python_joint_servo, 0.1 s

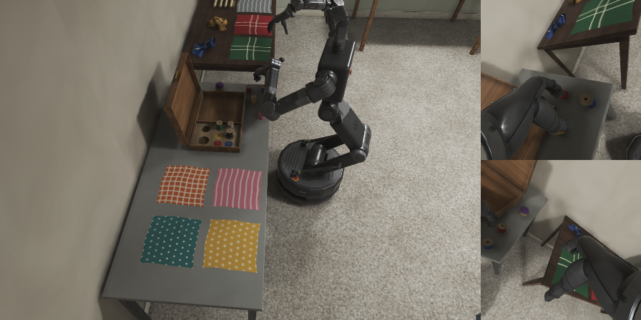R joints 129 75 -102 120 -92 75 -143, 421 -303 1122, 0 1 -100, 99 17 0, 96, tips 15 -12 123, 21 106 124, 4 106 125, -13 107 122, -28 104 102. L joints 56 18 -61 114 33 -92 47, 438 -18 920, 0 0 -100, -91 42 0, 55, tips 15 -12 125, 24 -81 125, 7 -82 126, -10 -40 66, -22 -39 60. Torso joints 294. Base. Camera -55 1702 2336, 22 -58 -78, -94 -34 -2
right.servo_j([2.249, 1.305, -1.786, 2.097, -1.603, 1.308, -2.493])
right.gripper.move(0.096)
right.move_thumb(0.015, -0.012, 0.123)
right.move_index(0.021, 0.106, 0.124)
right.move_middle(0.004, 0.106, 0.125)
right.move_ring(-0.013, 0.107, 0.122)
right.move_little(-0.028, 0.104, 0.102)
left.servo_j([0.974, 0.322, -1.062, 1.982, 0.569, -1.605, 0.827])
left.gripper.move(0.055)
left.move_thumb(0.015, -0.012, 0.125)
left.move_index(0.024, -0.081, 0.125)
left.move_middle(0.007, -0.082, 0.126)
left.move_ring(-0.010, -0.040, 0.066)
left.move_little(-0.022, -0.039, 0.060)
torso.move(0.294)
base.move(0.000, 0.000, 0.000)

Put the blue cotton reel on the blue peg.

right.servo_j([2.249, 1.304, -1.785, 2.097, -1.603, 1.308, -2.492])
left.servo_j([0.967, 0.233, -1.111, 1.918, 0.506, -1.597, 0.859])
left.move_index(0.024, -0.082, 0.125)
left.move_little(-0.021, -0.039, 0.060)
